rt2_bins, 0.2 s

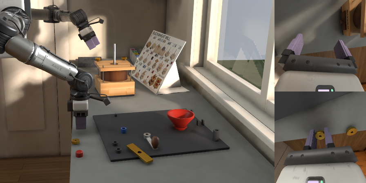R 236 -552 35, 0 0 -100, -21 -98 0, 25. L 466 165 200, 45 -23 -87, -45 -89 0, 94. Base. Camera -18 -1810 563, 34 89 -30, 94 -35 2

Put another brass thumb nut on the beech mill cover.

0 145 147 144 128 128 127 254 128 128 128 128 128 128 0 128 128 128
